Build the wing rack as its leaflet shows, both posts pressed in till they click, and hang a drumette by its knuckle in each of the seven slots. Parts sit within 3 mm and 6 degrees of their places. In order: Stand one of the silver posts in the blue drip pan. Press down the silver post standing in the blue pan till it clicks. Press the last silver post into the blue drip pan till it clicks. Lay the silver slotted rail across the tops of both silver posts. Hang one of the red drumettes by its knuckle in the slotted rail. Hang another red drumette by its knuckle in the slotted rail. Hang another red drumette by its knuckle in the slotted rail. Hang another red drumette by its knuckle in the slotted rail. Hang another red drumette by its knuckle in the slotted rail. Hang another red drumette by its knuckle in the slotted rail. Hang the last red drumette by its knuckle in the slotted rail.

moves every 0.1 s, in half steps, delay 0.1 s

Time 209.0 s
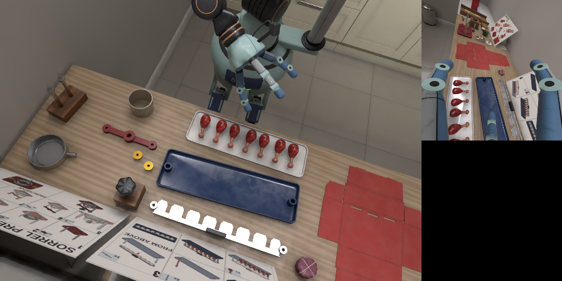C563 R549644363565543438431501428142t500418647i571541647m429541647e556563451

hold
B500497500
B501491500
B501483500
B502476500
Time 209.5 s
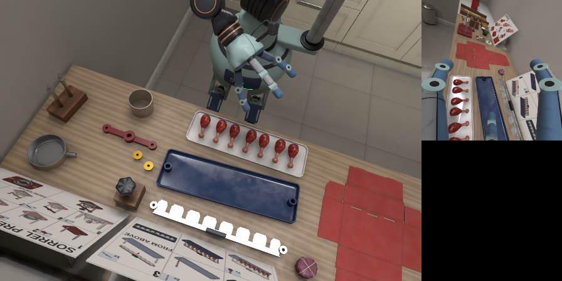C563 R548644364565544438431501428142t500418647i571541647m429541647e554563452

B502472500
B502471499
B502475499
B502481500
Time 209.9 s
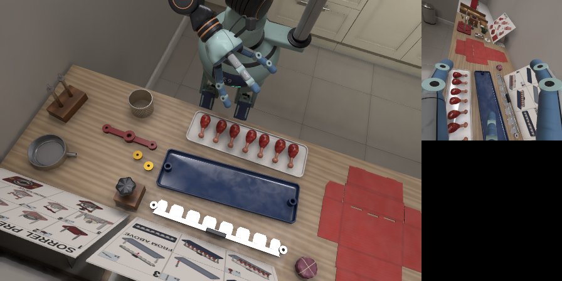C563 R533644366565543438431501428142t500418647i571541647m429541647e540563454

B501488500
hold
hold
hold
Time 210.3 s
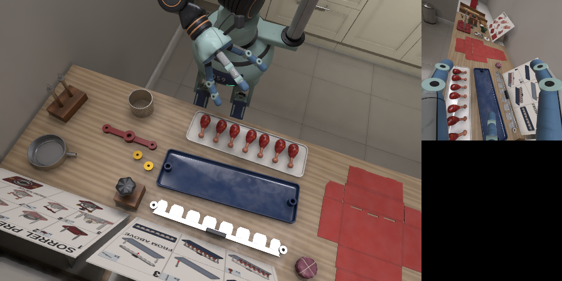C563 R531644367565543438431501428142t500418647i571541647m429541647e537563455

hold
hold
hold
hold
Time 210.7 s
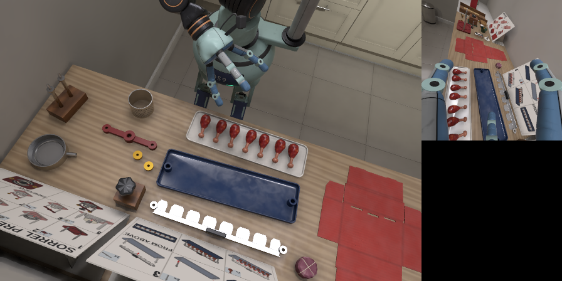C563 R531644367565543438431501428142t500418647i571541647m429541647e537563455

R480502506501498503500t500503500i497498500m503498500
R454506513504498505500t500512500i490494500m510494500
R426512519506496509500i490494500m510494500
R408514524507494512500t500510499i491495499m509495499
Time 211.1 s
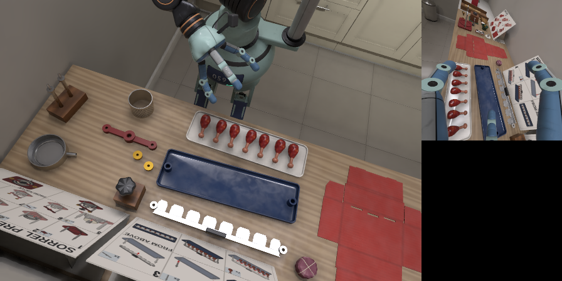C563 R521645369565547440432500427127t500428647i562536647m438536647e534564451

R400516525506494513500t500507499i491495499m509495499
R397516526507494514500t500505500i490495500m510495500
R397516526509494515500t500505500i489494500m511494500
R399516527507494514500t500506500i489494500m511494500
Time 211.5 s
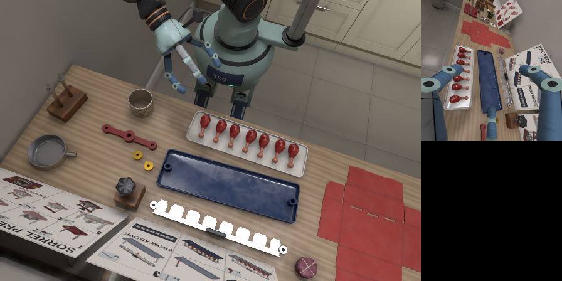C563 R502648375562555445435497424108t500435646i552530647m448530647e526565446

R399518527507492514500t500508500i490494500m510494500
R399518527509492515500t500509500i490494500m510494500
R400518525511494517500t500509500i490494500m510494500
R400520525511494517500t500509500i496497500m504497500
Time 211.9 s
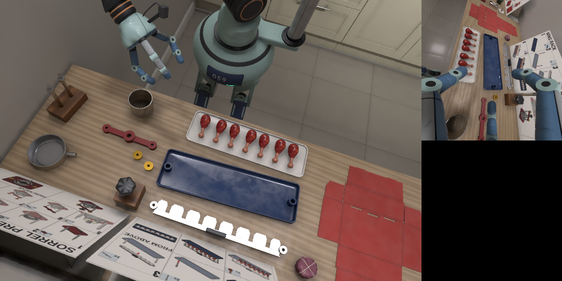C563 R477653382558566453440495420079t500446646i539522647m461522647e511570441

R400520525510492518500t500508500i496498500m504498500
R400520525510492518500t500511500i498499500m502499500
R400522525510492518500t500508499i488493497m512493497
R403522525510492521500t500503500i499499500m501499500
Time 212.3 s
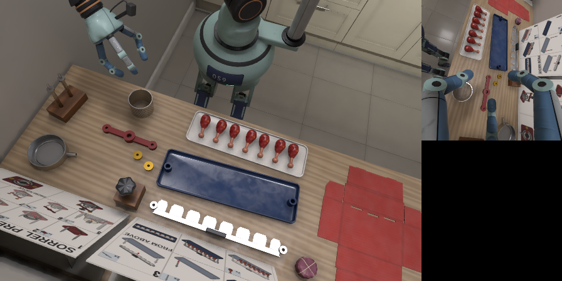C563 R455657388552576461446494416063t500458646i533519646m467519646e498576438

R400522525512492522500t500509499i490494498m510494498
R401524524512490522500t500501500i505503501m495503501
R401526524512490525500t500500501
R404526523512490525500t500497501
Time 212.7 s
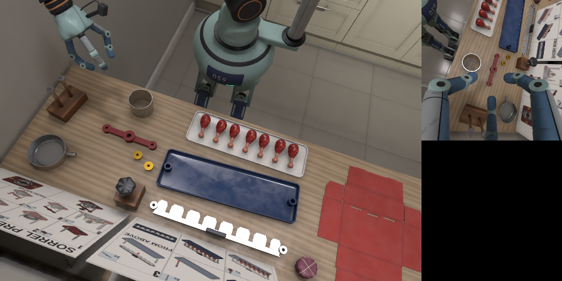C563 R433663394541587472453494412059t500461646i532518646m468518646e486583437

R404528523513488528500
R405532524515486529500
R415532521516486530500
R421532518517486533500
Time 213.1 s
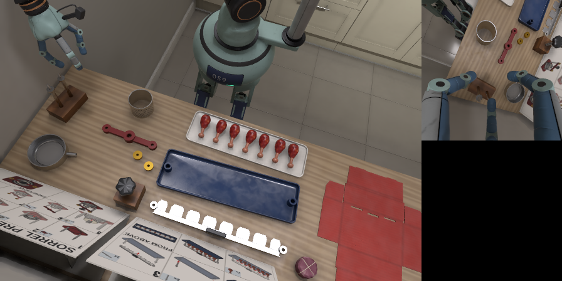C563 R412669400525596485463495407064t500460647i535520646m465520646e477591435

R434532514519486534500
R449532509517488533500
R465526506513490528500
R481518504510492518500
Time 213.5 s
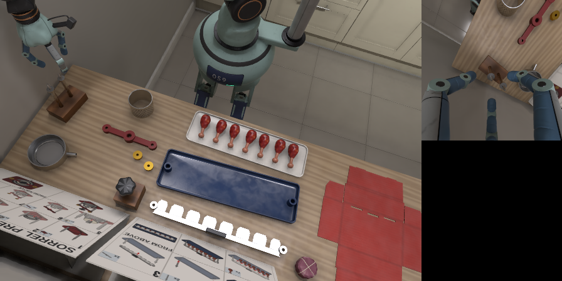C563 R400676403505600498473499404064t500460647i535520646m465520646e476593433

R490508501505494510500
hold
hold
hold
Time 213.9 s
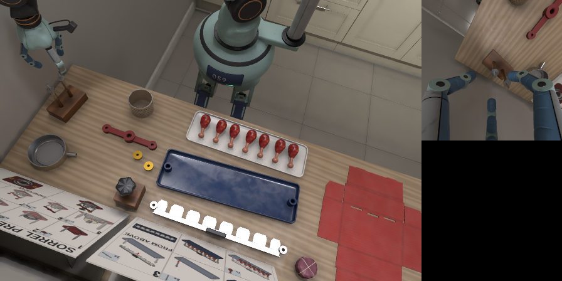C563 R398677403500600500475500403064t500460647i535520646m465520646e477592432

hold
R501516496t500512500i490494500m510494500
R501532491
R499546490t500512500i490494500m510494500
R498556492i496498500m504498500
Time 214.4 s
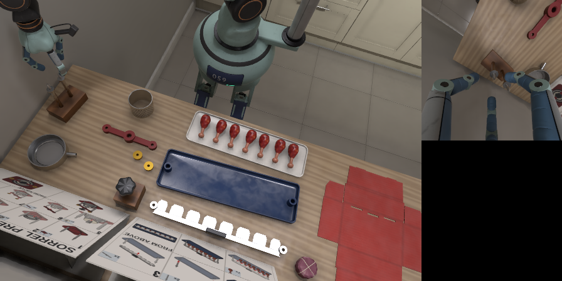C563 R399681402500600500475500403045t500471647i527515646m473515646e475594431

R501560496t500503500i496498500m504498500
R501558498t500504499i495498499m505497499
R500544500t500512495i486492494m514492494
R500532500t500503499i496498499m504498499
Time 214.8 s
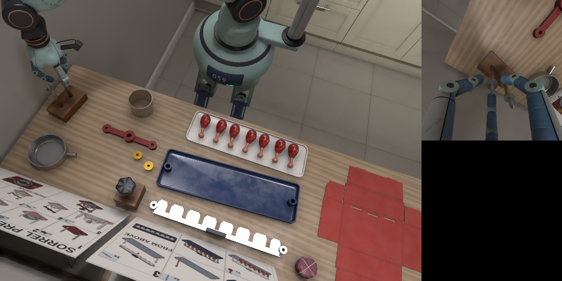C563 R398694401500600500475500403032t500476646i521513646m479512646e473598429

R502518501t500496501i503501502m497502502
hold
hold
Rt500505500i496498500m504497500
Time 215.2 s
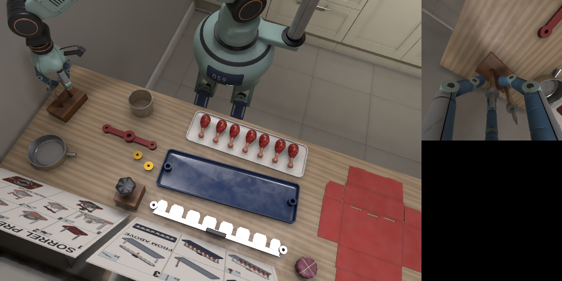C563 R399697401500600500475500403032t500476646i521512646m479512646e472599429

Rt500511500i490494500m510494500
Rt500511500
Rt500507497i489494495m511494495
Rt500503501i497499500m503498500
